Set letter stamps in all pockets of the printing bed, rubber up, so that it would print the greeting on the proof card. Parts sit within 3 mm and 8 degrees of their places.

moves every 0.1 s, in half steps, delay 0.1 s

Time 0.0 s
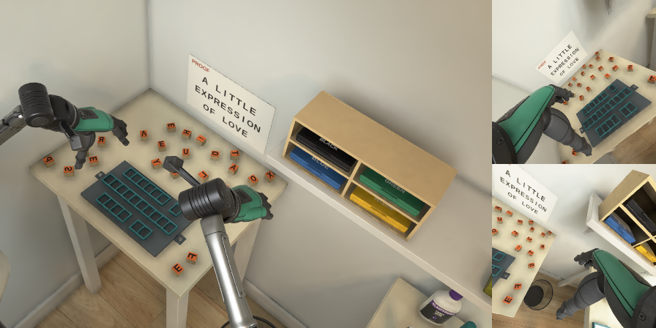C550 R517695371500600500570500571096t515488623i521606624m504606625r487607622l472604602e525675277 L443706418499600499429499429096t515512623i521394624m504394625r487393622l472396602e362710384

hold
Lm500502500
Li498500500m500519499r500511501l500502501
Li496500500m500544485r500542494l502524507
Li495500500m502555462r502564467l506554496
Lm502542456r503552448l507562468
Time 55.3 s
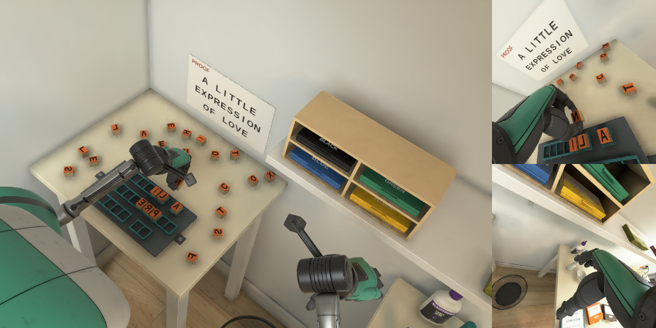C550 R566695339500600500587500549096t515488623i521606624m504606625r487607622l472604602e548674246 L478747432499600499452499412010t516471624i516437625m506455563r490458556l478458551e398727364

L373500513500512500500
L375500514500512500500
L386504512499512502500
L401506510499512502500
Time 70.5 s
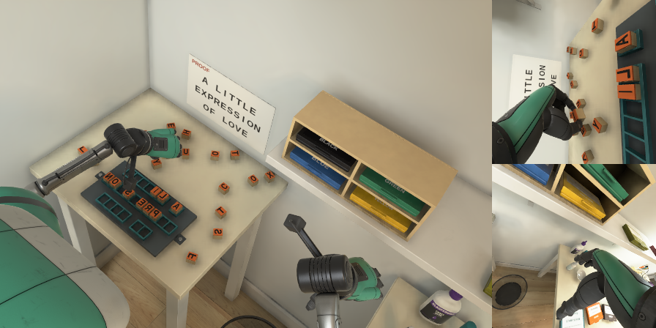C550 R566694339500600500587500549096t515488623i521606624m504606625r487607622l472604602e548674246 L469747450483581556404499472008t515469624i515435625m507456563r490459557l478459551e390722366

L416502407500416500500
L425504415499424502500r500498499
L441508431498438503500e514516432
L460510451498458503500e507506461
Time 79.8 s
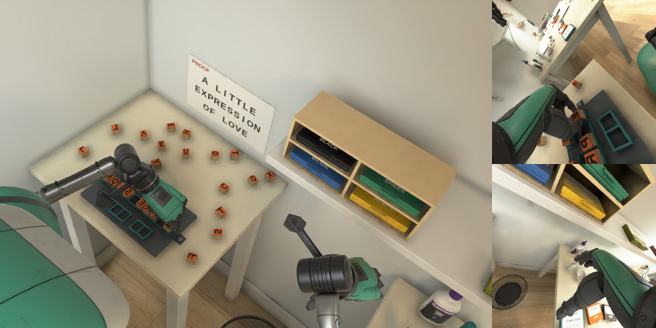C550 R566695339500600500587500549096t515488623i521606624m504606625r487607622l472604602e548674246 L482753403512598516420500559006t516468624i516438625m506455563r490457556l478458551e389719370

hold
hold
L500500500
hold
Lt502490497i501509497
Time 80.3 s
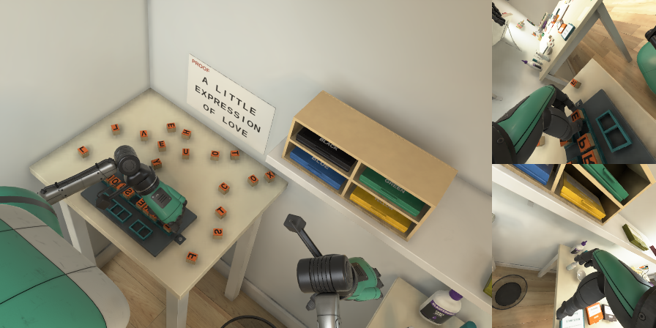C550 R566695339500600500587500549096t515488623i521606624m504606625r487607622l472604602e548674246 L482755403512598516420500559006t516468624i516438625m506455563r490457556l478458551e389720370

L500500500t500497499i500503499
Lt500501500i500499500
Lt500501500i500499500
Lt500502500i500498500
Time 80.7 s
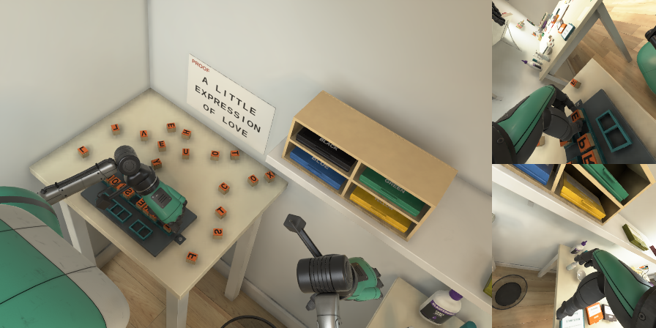C550 R566695339500600500587500549096t515488623i521606624m504606625r487607622l472604602e548674246 L482755403512598516420500559009t516470624i516436625m506455563r490457556l478458551e389720370

L500494500t500502500i500498500
L500486500t500506500i500494500m500500502r500501501l500501501
L500478500t500507500i500493500m500501505r500502504l500500503
L503472499500498500500t500506500m500500506r500501503l501502505
L516472498500490500500m500500506r500501507l501501503
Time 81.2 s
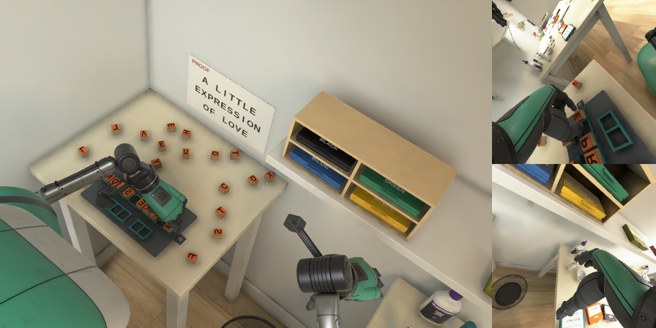C550 R566695339500600500587500549096t515488623i521606624m504606625r487607622l472604602e548674246 L482752403511598516419500559018t515476624i516430625m506456566r490459559l478459553e389719371

L534480499500478500500t500502500m500500506l501502505
L567494497500458500500
L596504497500440500500m500501503r500500502e567534494
L613512497500430500500r500500502l500500502e588542487
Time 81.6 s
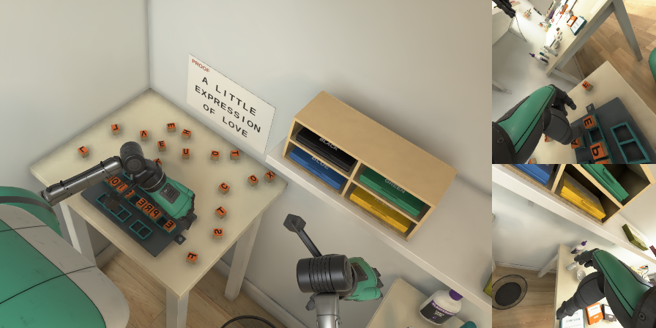C550 R566694339500600500587500549096t515488623i521606624m504606625r487607622l472604602e548674246 L492749403507598518409499541021t515478624i516428625m506456573r490459564l479461558e397723372

L613516497501430498500e597542478
L587518496501446498500
L555518497501466498500
L524512500501484498500
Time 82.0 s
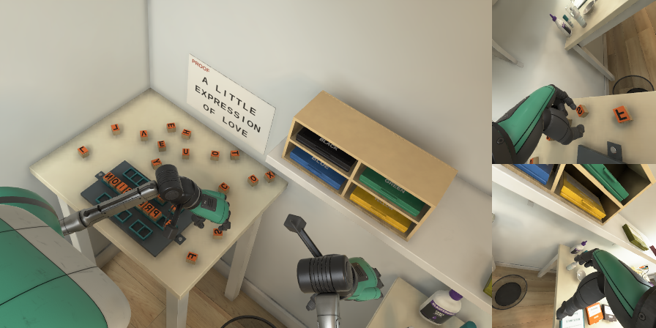C550 R566695339500600500587500549096t515488623i521606624m504606625r487607622l472604602e548675246 L510752403499598520400499502021t515478624i516428625m506457574r490459566l478461560e411728369

hold
hold
hold
L501508498502500501500t500499500i500501500
